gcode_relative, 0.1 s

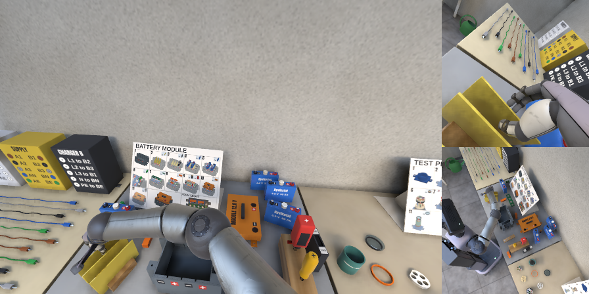R 548 253 90, 2 2 -100, 71 70 2, 22, tips 13 22 104, 20 56 105, 5 57 105, -8 34 55. Base. Head -18 32. Camera 137 -27 670, 81 -26 -53, -30 -95 0

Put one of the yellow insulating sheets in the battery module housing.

G91 G1 X0.0 Y0.0 Z0.0 A0.0 B0.0 C0.0 S20.3
M100 (thumb) -0.2 2.7 -0.6
M100 (index) 0.0 -2.1 0.0
M100 (middle) 0.0 -2.6 0.0
